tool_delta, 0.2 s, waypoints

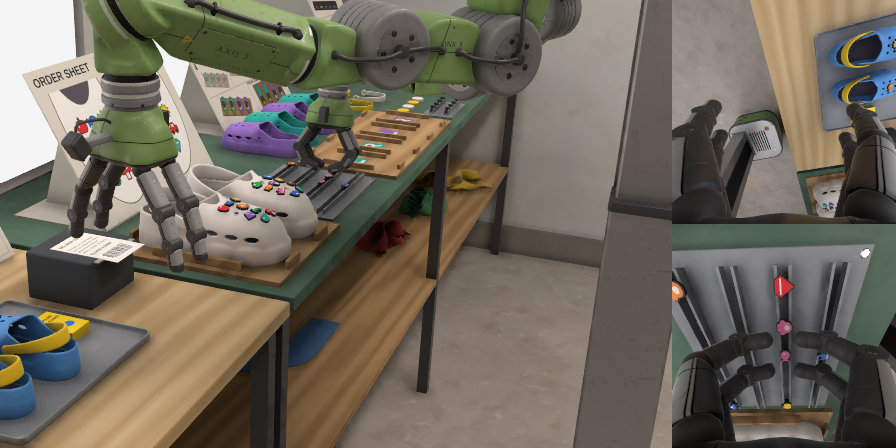R 4 600 1855, -5 99 -13, 94 0 -34, 19, tips 18 -17 130, 18 17 130, -18 17 130, -18 -18 130. L -201 399 971, 0 100 0, -83 0 56, 126, tips 18 74 147, 18 -74 147, -18 -74 147, -18 74 147. Base. Camera 626, 2 36 93, 100 -4 0

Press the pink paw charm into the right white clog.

R501501513500500500499t501500500i500500500m500499500r500501500 L500500500 B500500500
